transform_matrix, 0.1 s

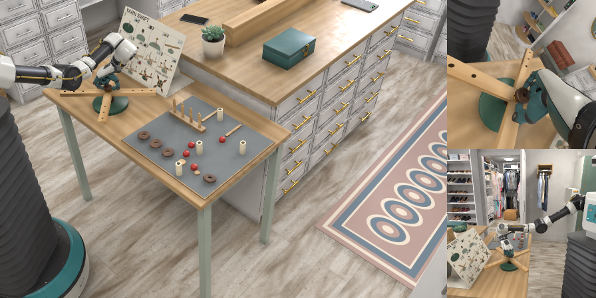R 519 -326 881, 0 0 -100, -15 99 0, 21, tips 17 21 106, 17 71 108, 7 44 74, -10 40 66, -21 39 60. Base. Camera -995 -1147 2088, 71 14 -69, 21 -98 2
matrix: -0.988 -0.154 -0.004 0.519 -0.154 0.988 -0.001 -0.326 0.004 0.000 -1.000 0.881; gripper: 0.021; thumb: 0.017 0.021 0.106; index: 0.017 0.071 0.108; middle: 0.007 0.044 0.074; ring: -0.010 0.040 0.066; little: -0.021 0.039 0.060
base: 0.000 0.000 0.000

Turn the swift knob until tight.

matrix: -0.986 0.169 -0.005 0.519 0.169 0.986 -0.002 -0.327 0.004 -0.003 -1.000 0.880; thumb: 0.017 0.022 0.106; index: 0.017 0.068 0.107; middle: 0.006 0.044 0.073; ring: -0.010 0.040 0.065; little: -0.021 0.039 0.059
